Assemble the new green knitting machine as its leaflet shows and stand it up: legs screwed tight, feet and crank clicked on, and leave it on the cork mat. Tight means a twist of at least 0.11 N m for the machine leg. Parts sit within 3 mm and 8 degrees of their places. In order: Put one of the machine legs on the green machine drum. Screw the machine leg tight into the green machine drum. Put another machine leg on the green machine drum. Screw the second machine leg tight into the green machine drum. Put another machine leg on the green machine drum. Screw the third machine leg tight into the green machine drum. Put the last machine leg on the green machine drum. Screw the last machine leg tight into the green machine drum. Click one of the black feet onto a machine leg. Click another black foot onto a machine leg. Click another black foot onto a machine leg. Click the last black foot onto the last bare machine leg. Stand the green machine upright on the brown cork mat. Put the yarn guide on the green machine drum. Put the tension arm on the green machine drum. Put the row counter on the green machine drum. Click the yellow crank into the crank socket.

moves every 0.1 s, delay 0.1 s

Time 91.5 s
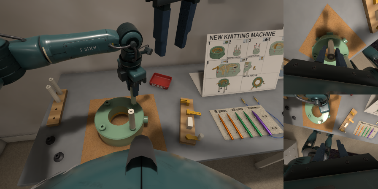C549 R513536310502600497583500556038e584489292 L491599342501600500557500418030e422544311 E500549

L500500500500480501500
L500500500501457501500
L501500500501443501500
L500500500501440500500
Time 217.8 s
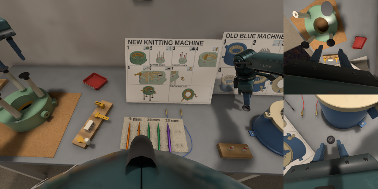C549 R624629351543586473447500415039e603545300 L386573351506600497563499578051e379533280 E500549

hold
hold
R506508497500500500496
R512515494
R513517493
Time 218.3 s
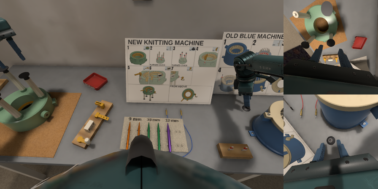C549 R625630351543587474447500415037e603546300 L386573351506600497563499578051e379533280 E500549

R508513495
R503508498
R501503500
hold
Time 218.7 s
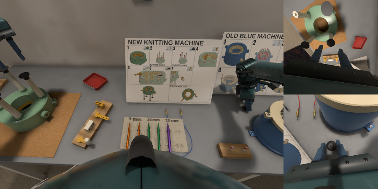C549 R629636349543587474447500415035e604550299 L386573351506600497563499578051e379533280 E500549

R500500499500500500474
hold
hold
hold
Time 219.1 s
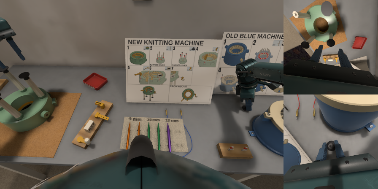C549 R629636349543587474447500415020e604550299 L386573351506600497563499578051e379533280 E500549

hold
hold
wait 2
R499484500 L523500493498486491500
R495470499499498502500 L545499487496472482500
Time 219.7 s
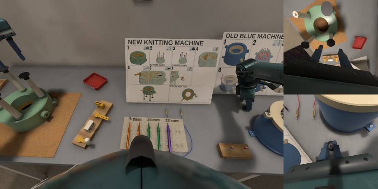C549 R629636348543587474447500415016e604550299 L387573351507600497561498579051e379533280 E500549

R484469496493490512500 L555498483493466479500
R473478492486481522500 L556497483490465478500e491505484
R466484492485476528500 L556497484487467478500
R464485492486474530500 L555496484485468478500
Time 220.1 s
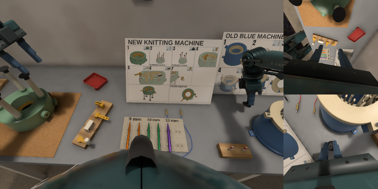C549 R621624346529591469466479408016e608543296 L410572345539592497516496599051e375536275 E500549

R463485491489474530500 L554496484483469478500
R462485490492474531500 L555495484480470477503
R464485490495475531500 L554495484477473477500
R464485491497475532500 L554495484475475477500
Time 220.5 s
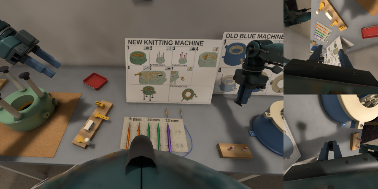C549 R605618343501592461516461409016e610541294 L433570338567574498476524594054e372539269 E500549

R463485492499475532500 L554494484474477477500
R462484492502475533500 L553494483472479477500e497505493
R464483491504477533500 L551494484470482478500
R464483491507478534500 L552493484469484477500
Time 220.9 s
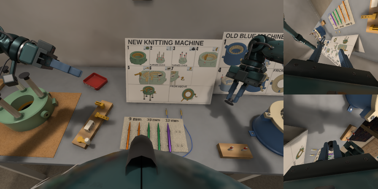C549 R589611339473586456561480424016e613542292 L455568331588547499465566566054e371542266 E500549

R463482492510478534500 L553493483467487477500
R464482492512480534500e506505493 L551493484467490477500
R464482493514481534500 L551494485467493478500
R464482493516483533500 L549495487471495480500
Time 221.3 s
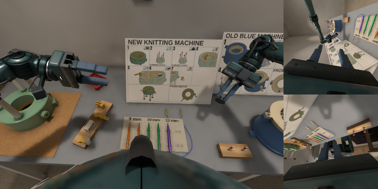C549 R574604335447572456580526447016e615545289 L477565325599515500485596522054e373548269 E500549

R464482493518484533500 L545497492482497487500
R465481493520486534500 L537498496
R465481493521488533500 L522499498
R466481493523491532500
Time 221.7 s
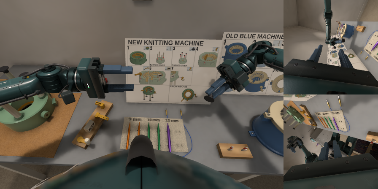C549 R559596332426552458564573478016e617550285 L494564322600500502500600500054e379556276 E500549

R465480493525493532500 L500500500500500500500
R466480493526495531500
R466480494527497531500
R467481494528499530500
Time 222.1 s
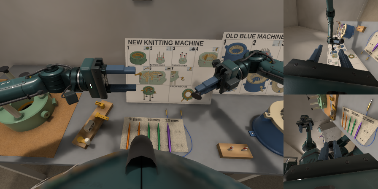C549 R544587329411528465525596514016e619556281 L495564322600500502500600500054e379557278 E500549

R467480494529501529500e500515492
R467480494530504528500
R467480494530507527500
R468481494530509526500
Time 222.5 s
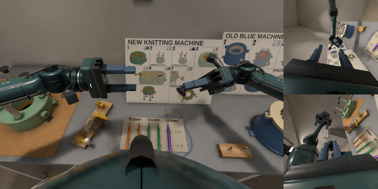C549 R530579327403502474487583554016e619563277 L495564322600500502500600500054e379557278 E500549

R469480494531512525500
R469480495531514525500
R470480495530516523500
R470481495529518522500
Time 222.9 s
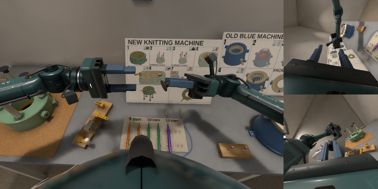C549 R516570324404474486476543587016e616575274 L495564322600500502500600500054e379556278 E500549

R470481494528521520500
R473483495526521518500e471538488
R483489497517514511500e479524492
R494496499506506505500e491509497
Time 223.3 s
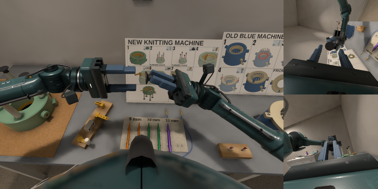C549 R504563322413451498497502600016e605591269 L495564322600500502500600500054e380556278 E500549

R500499500501501501500e499501499
hold
hold
L509496502500500500493
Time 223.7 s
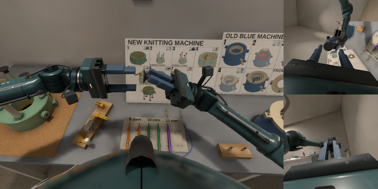C549 R504562322414450499499500600016e603593268 L495564322600500502500600500054e379557278 E500549

L518492503
R500501500 L521494502
L518498501
L511500500
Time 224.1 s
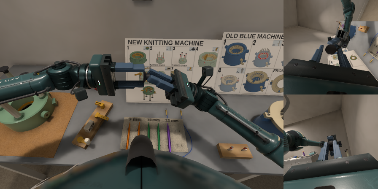C549 R504562322413450499499500600016e602593268 L502562323600500502500600500047e383557282 E500549

hold
hold
L499500500500500500479
hold
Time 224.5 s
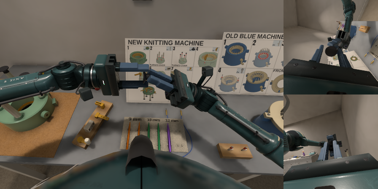C549 R504563322413450499499500600016e602593268 L504562323600500502500600500047e384557284 E500549

hold
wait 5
R500500500500500500514
hold
hold
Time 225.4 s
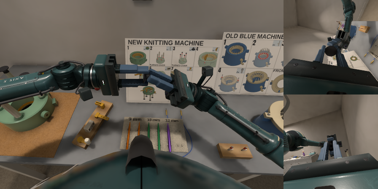C549 R504562322414450499499500600016e602593268 L503562323600500502500600500035e384557284 E500549

hold
hold
hold
hold
hold
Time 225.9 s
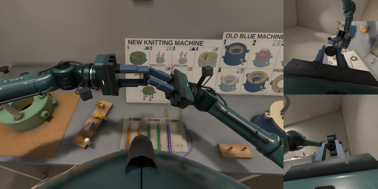C549 R504562322414450499499500600030e602593268 L503562323600500502500600500035e384557284 E500549

R509500500
R525500500
R529500500 L489503504500500504500
R516500500 L467507510501500511500
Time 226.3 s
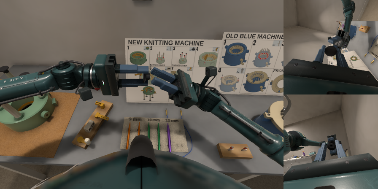C549 R508563322413450499499500600030e605592266 L503562323600500502500600500035e384557284 E500549

R503500500 L449510515502500516500
L444512516502501517500
L445513516502501517500e485473481
L445513517501501518500
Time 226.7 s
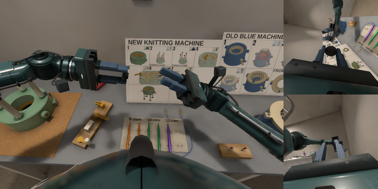C549 R513563322413450499499500600030e607591265 L486566328598519502481598502035e377546277 E500549

L444512517501501518500
L443512517502501518500
L443512516502501518500
L444512516501501518500
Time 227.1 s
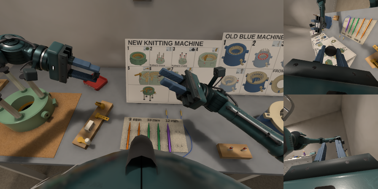C549 R512563322414450499499500600030e607591265 L462571335590543502457590504035e373539271 E500549

L443511515501502518500
L442510513501502518500
L443509509501502518500
L442507506501502518500e499492496
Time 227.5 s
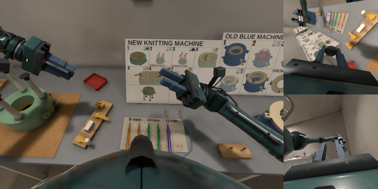C549 R512563322414450499499500600030e607591265 L438576341577564502436576507035e372537269 E500549

L441506502501502518500e498492494
L440504499501502518500e498493494
L439503496501502518500e497495491
L439501494501502518500e497495492
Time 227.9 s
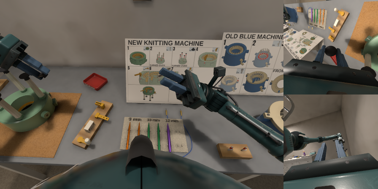C549 R512563322414450499499500600030e607591265 L413578342558581501419558509035e371533267 E500549

L439501494501503518500
L438501493501503518500
L439501494500502518500
L439500494500502518500
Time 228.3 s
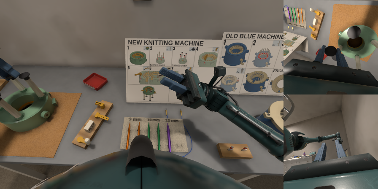C549 R512563322414450499499500600030e607591265 L387578339536593501407535512035e370532263 E500549

L439500494500503518500
L438500494500503518500
L447505494500502516500
L463514496500501511500
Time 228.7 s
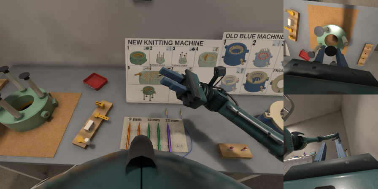C549 R512563322414450499499500600030e607591265 L361578336511599500402511514035e370531263 E500549

L479517498500501507500
L491510500
hold
hold
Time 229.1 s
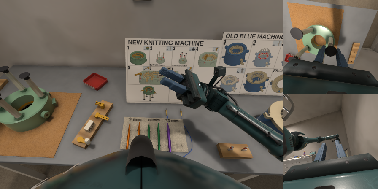C549 R512563322414450499499500600030e607591265 L350583334500600500401500515035e370532262 E500549

hold
hold
L501503500
L501506500
L500508500
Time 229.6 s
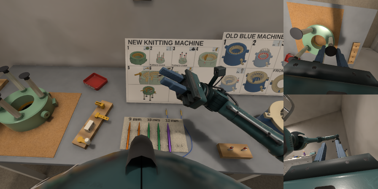C549 R512563322414450499499500600030e607591265 L351584334500600500401500515035e370532262 E500549

L499507500e500499501
L500506500e500499501
L500505501e500500501
L500505500e500501500
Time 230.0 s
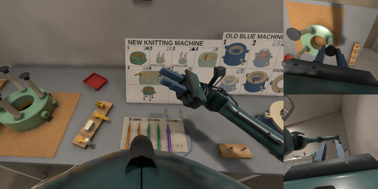C549 R512563322414450499499500600030e607591265 L351587335500600500401500515035e370532262 E500549

L500505500e500501499
Le500501500
L500501500
hold
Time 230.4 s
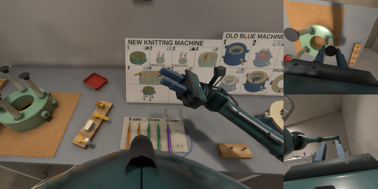C549 R512562322414450499499500600030e607591265 L351588335500600500401500515035e370533262 E500549

hold
L500503500
L500506500
L500507500
R500500500 L500508500
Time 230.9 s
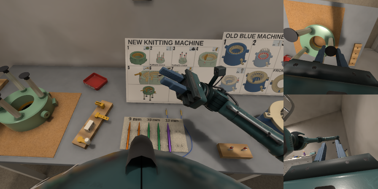C549 R512562322414450499499500600030e607591265 L351589335500600500401500515035e369533262 E500549

L500511500
L500513500
L500513500
hold
hold
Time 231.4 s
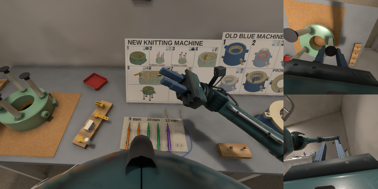C549 R512562322414450499499500600030e607591265 L350590335500600501401500515035e369533263 E500549

R498481502 L500506500500500500500
R498465501 L500501500500500500516
R499472500 L500500500
R501489500
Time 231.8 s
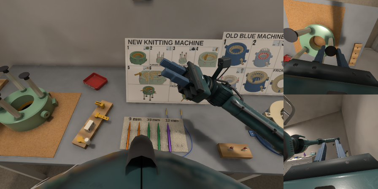C549 R512553322414450499499500600030e609589266 L351590334500600501401500515041e369533261 E500549

hold
L500497500
L500484500
L500469501
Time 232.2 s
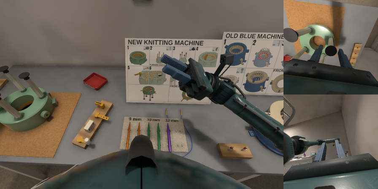C549 R513552322414450499499500600030e609588267 L351589334500600501401500515051e369533261 E500549

L501459501
R500500500 L501460500
L500474500500500500500
hold
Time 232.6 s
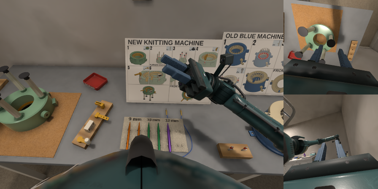C549 R513552322414450499499500600030e609588267 L351573334500600502401500515051e370530262 E500549

hold
hold
hold
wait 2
B501503501
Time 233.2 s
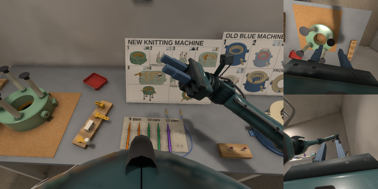C549 R512552322414450499499500600030e609588267 L351572335500600501401500515051e370529262 E500549

B501506501
B502509502
B502512503
B503515503
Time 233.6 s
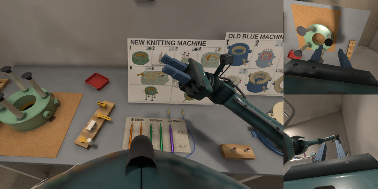C549 R513552322414450499499500600030e610588266 L351572335500600501401500515051e371529263 E500549

B503519504
B504521505
B504524505
B505526505
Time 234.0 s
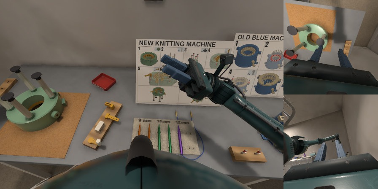C549 R513552322414450499499500600030e610588266 L351572335500600501401500515051e371529263 E500549

B505528506
B505531507
B506532507
B506535508
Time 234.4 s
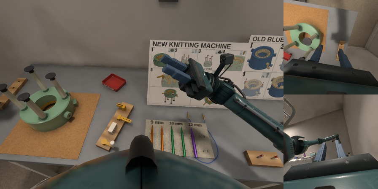C549 R512552322414450499499500600030e611588266 L351572335500600501401500515051e372529263 E500549

B506536508
B507537508
B507538508
B507540509
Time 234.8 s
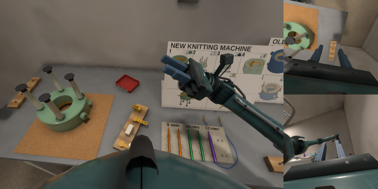C549 R512552322414450499499500600030e611588266 L351572335500600502401500515051e372529263 E500549

B507541509
B507540509
B507540509
B507541509
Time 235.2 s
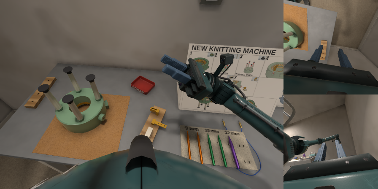C549 R513552322414450499499500600030e611588266 L351572335500600501401500515051e372529262 E500549

B508541509
B508540509
B507538508
B506538508
